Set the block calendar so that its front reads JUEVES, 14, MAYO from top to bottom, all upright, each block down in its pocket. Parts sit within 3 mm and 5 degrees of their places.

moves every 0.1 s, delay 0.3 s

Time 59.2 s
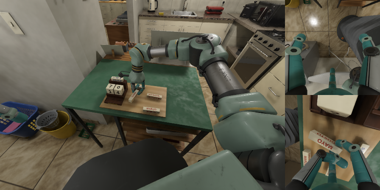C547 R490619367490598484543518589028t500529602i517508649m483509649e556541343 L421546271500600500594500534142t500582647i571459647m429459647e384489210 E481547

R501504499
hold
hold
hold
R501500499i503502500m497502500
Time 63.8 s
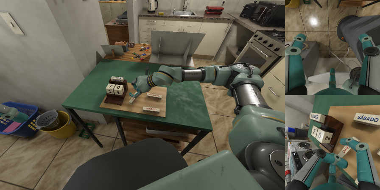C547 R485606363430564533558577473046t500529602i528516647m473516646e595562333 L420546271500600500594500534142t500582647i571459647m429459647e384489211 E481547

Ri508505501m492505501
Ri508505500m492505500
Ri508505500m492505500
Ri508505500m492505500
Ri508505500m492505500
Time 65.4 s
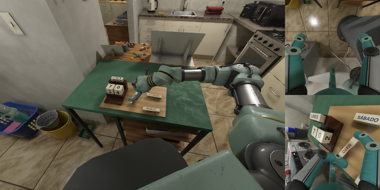C547 R485606363431564533558577473095t500528602i560535647m440534647e595562333 L420546271500600500594500534142t500582647i571459647m429459647e384489211 E481547

Rt500500497i502501500m498501500
Rt500501498m498501500
R500504499t500500498m498501500
R499513499t500499499
R499521499t500499500
R500524499t500499500
R500522499t500499499e496512500
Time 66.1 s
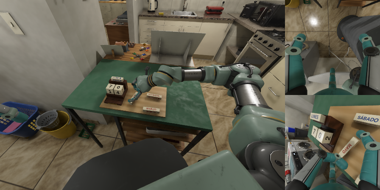C547 R485606363430564533558577473101t500527599i565537647m436537647e595562333 L420546271500600500594500534142t500582647i571459647m429459647e384489211 E481547

R501519499
R500513499t500500498
Rt500500498
hold
hold
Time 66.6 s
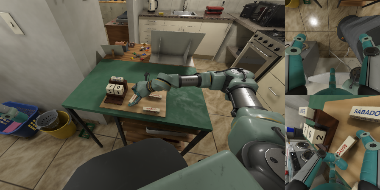C547 R484616363430564533558577473101t500526598i565538647m436537647e594567332 L420545271500600500594500534142t500582647i571459647m429459647e384489211 E481547

R500499499t500501501i497499500m504498501
Ri493496502m508496502
Rt500501502i492496502
Ri493496501m506497501
Rt500499499m504498500
Rt500499500i497498500m503498500
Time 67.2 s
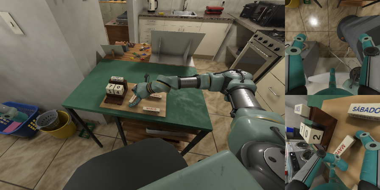C547 R484618363431564533558577473097t500526597i562536647m439535647e594568332 L420545271500600500594500534142t500582647i571459647m429459647e384489211 E481547

Rt500499500i497498500m503498500
Rt500499499i497498500m503498500
Ri496498500m503498500
Rt500500498i496498500m504498500
hold
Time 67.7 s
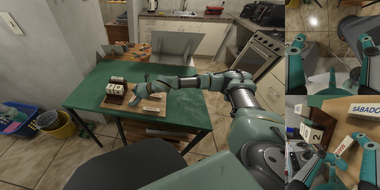C547 R484618363430564533558577473087t500526597i556532648m445532648e594568332 L420545271500600500594500534142t500582647i571459647m429459647e384489211 E481547

hold
R500487498t500501500i496500500
R499476498502499498500t500501501
R494465495506496493500
R487462492511492487500
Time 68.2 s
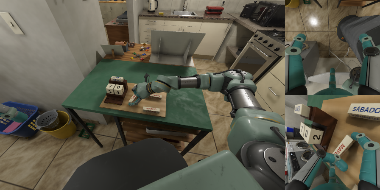C547 R484618363430564533558577473084t500525595i555530648m446530648e594568332 L420545271500600500594500534142t500582647i571459647m429459647e384489211 E481547

R480460488515488482500e467454519 Le499500502
R477462487518486478500e459446519
R476469486519484476500e452446517 Le500499502
R477479486518483474500
R477487486517482474500
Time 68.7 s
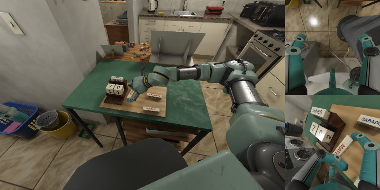C547 R481605361436569535569571486085t500527596i554531648m445530648e588557336 L420545271500600500594500534142t500582647i571459647m429459647e384489211 E481547

R479496486515481473500
R480502486514480473500
R480503487513479473500
R481505487512479473500
R482505487510479473500
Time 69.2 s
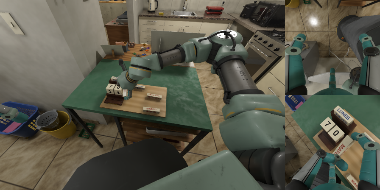C547 R471597355455579541589538524085t500527596i554531648m445530648e566535342 L420546271500600500594500534142t500582647i571459647m429459647e384489211 E481547

R484505488508479473500
R485505488507478473500
R486507489506478472500
R486509489505478472500
R487514490503478472500
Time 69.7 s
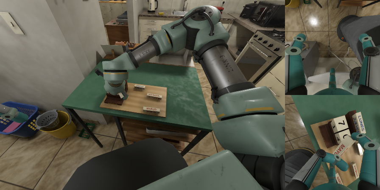C547 R463600350476586544582494557085t500527596i554531648m445530648e541522338 L421546271500600500594500534142t500582647i571459647m429459647e384489211 E481547

R488518490501478473500
R490522492500479475500
R492525493499481478500
R493525495498484481500
R495525497498487483500e472522492
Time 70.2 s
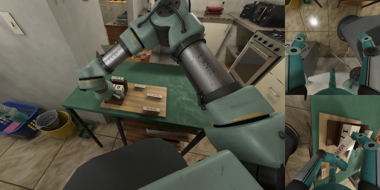C547 R457606346498589546548460578085t500527596i554531648m445530648e518517330 L421546271500600500594500534142t500582647i571459647m429459647e385489211 E481547

R498522504499491489500e484526500
R502520510e495525506
R503512510500498499500
R503505506
hold
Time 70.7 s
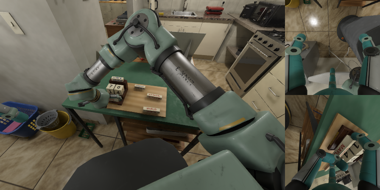C547 R455617344514588546514452587085t500527596i554531648m445530648e504524325 L421546271500600500594500534142t500582647i571459647m429459647e385488211 E481547

hold
hold
R502500499
R503502499499499500500
R503504500
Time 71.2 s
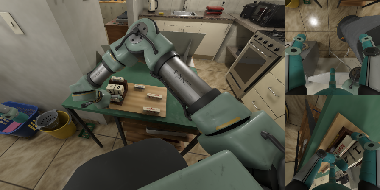C547 R455621347514588546512452587085t500527596i554531648m445530648e504528327 L421546271500600500594500534142t500582647i571459647m429459647e385489211 E481547

R503505500
hold
R501501499
R499499500
R498500500500500501500
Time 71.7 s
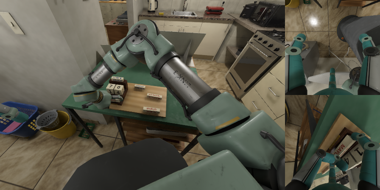C547 R455622347513588545511453588085t500527596i554531648m445530648e505529327 L421546271500600500594500534142t500582647i571459647m429459647e385489211 E481547

R499500502500500503500
R501501502501500505500
R502502502505500504500
R503503500509500502500e496506499
R502504498513500499500e489511496
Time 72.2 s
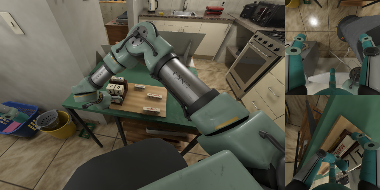C547 R455623347513588545512453588085t500527596i554531648m445530648e505530328 L421546271500600500594500534142t500582647i571459647m429459647e385489211 E481547

R501505497514500498500e486516495
R500505497512500498500e487515495
R501504499508500499500e491513497
R502502499
hold
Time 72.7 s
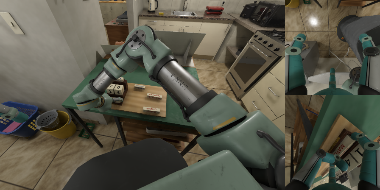C547 R455625348510582557513442581085t500527596i554531648m445530648e503533327 L421546271500600500594500534142t500582647i571459647m429459647e385489211 E481547

hold
hold
hold
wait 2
R502499499
hold
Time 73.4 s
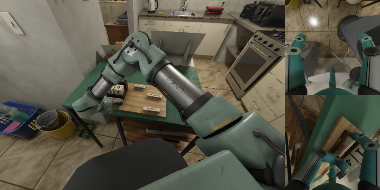C547 R455626348511577562512437577085t500527596i554531647m445530648e501535327 L421546271500600500594500534142t500582647i571459647m429459647e385488211 E481547

hold
R502499500t500501504i504502500m496502500
Rm495502500
Rt500500501i505503500m495502500
R501498499499500500500i504502500m496503500
R501498499i504503499m496503499
Ri504503499m495504499
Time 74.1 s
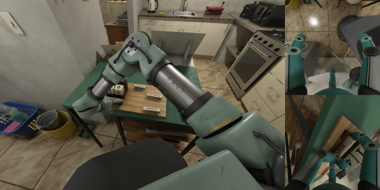C547 R455626348511578562512437577091t500527600i558533648m442532648e501535327 L421546271500600500594500534142t500582647i571459647m429459647e385488211 E481547

Rt500500499i504503499
Rt500499499
hold
hold
Rt500499499
Rt500500498
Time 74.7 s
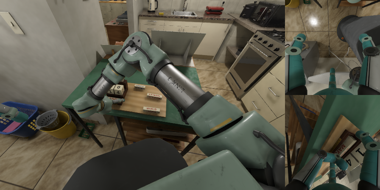C547 R455626348511578561512438577100t500526597i564537647m436537647e501535327 L421546271500600500594500534142t500582647i571459647m429459647e385488211 E481547

hold
R501497499
R501490496
R501481492t500500501
R508474488
R517472486t500501502
R533474485
R546477485
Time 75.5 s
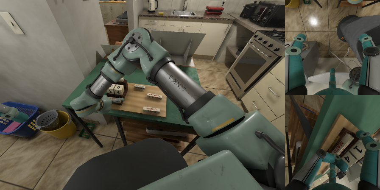C547 R455622346511578562512437577100t500526596i564537647m436537647e501533326 L421546271500600500594500534142t500582647i571459647m429459647e385488211 E481547

R556479484t500499499
R559479484t500499500
R559479484t500499500e538477508
R557480484t500499499e537480506
R552482485e535482504
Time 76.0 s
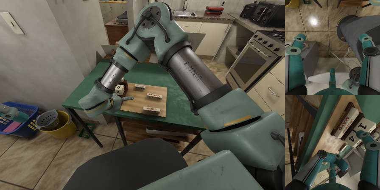C547 R472612340511578562512437577100t500526597i564537647m436537647e511521328 L421546271500600500594500534142t500582647i571459647m429459647e385488211 E481547

R547483487e532483502
R541485489t500500499
R536487491t500501500
R524492493
Rt500501501
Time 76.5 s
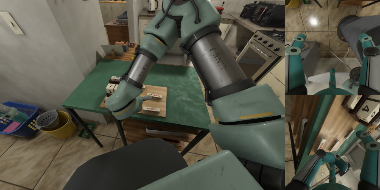C547 R496604334511578562512438577099t500525596i564537647m436537647e527511331 L421546271500600500594500534142t500582647i571459647m429459647e384489211 E481547

R503498499t500501501
Rt500501502
Rt500500501
R501499499t500499499
Rt500499500
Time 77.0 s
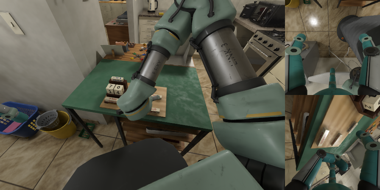C547 R503601332511578561512438577100t500527597i564537647m436537647e534507331 L420546271500600500594500534142t500582647i571459647m429459647e384489211 E481547

Rt500499499
Rt500499499
hold
Rt500500499
hold
hold
Rt500501501
hold
Rt500501502
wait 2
Rt500499499
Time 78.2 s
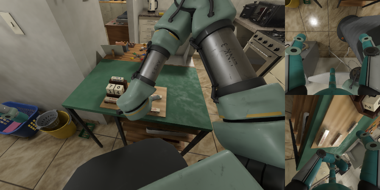C547 R503601332511578561512438577100t500526596i564537647m436537647e534507331 L420546271500600500594500534142t500582647i571459647m429459647e384489211 E481547

Rt500499500
Rt500499500
Rt500499499
hold
Rt500500498
hold
Rt500501500
hold
Rt500501501
Rt500501502
hold
Rt500500501
Rt500499499
Rt500499500
Rt500499500
Rt500499499
hold
Rt500500498
Rt500500499
hold
Rt500501501
hold
Rt500501502
hold
hold
Rt500499499
Rt500499500
Rt500499499
Rt500499499
Rt500500498
Rt500500499
hold
hold
Rt500500501
Rt500501501
Rt500501502
hold
hold
Rt500499499
Rt500499499
hold
Rt500499499
hold
Rt500500499
hold
Rt500501500
Rt500501501
hold
Rt500501502
hold
hold
Rt500499499
Rt500499500
Rt500499500
Rt500499499
hold
Rt500500498
hold
Rt500501500
hold
Rt500501501
Rt500501502
hold
Rt500500501
Rt500499499
Rt500499500
Rt500499500
Rt500499499
hold
Rt500500498
Rt500500499
hold
Rt500501501
hold
Rt500501502
hold
hold
Rt500499499
Rt500499500
Rt500499499
Rt500499499
Rt500500498
hold
hold
Rt500500501
Rt500500501
hold
Rt500501501
Rt500501502
Rt500501501
Rt500499499
Rt500499500
Rt500499500
Rt500499499
Rt500500498
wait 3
Rt500500501
hold
Rt500501502
hold
hold
Rt500499499
Rt500499500
Rt500499500
Rt500499499
Rt500500498
hold
hold
Rt500500501
Rt500500501
Rt500501501
Rt500501501
Rt500501502
Rt500500501
Rt500499499
Rt500499500
Rt500499499
Rt500499499
hold
Rt500500499
hold
hold
Rt500501501
hold
hold
Rt500501502
Rt500500501
Rt500499499
Rt500499500
Rt500499499
Rt500499499
Rt500500498
done
